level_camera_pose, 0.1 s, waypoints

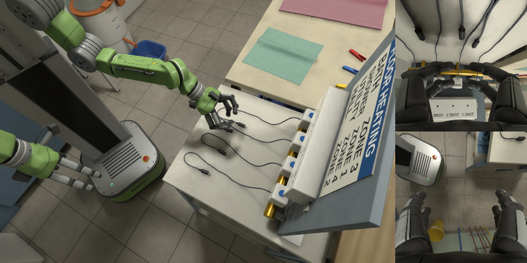R -396 542 175, 17 98 6, 89 -13 -44, 126, tips 18 -74 147, 18 74 147, -18 74 147, -18 -74 147. L 51 656 377, 69 66 -29, 39 0 92, 24, tips 18 20 131, 18 -20 131, -18 -20 131, -18 20 131. Camera 748, -9 89 46, 99 10 0
R401635294517598506589487456126t500500500i500500500m500500500r500500500 L513664344569566471539500592024t500500500i500500500m500500500r500500500

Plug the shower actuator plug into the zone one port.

L513665344570565471539500592024t500499500
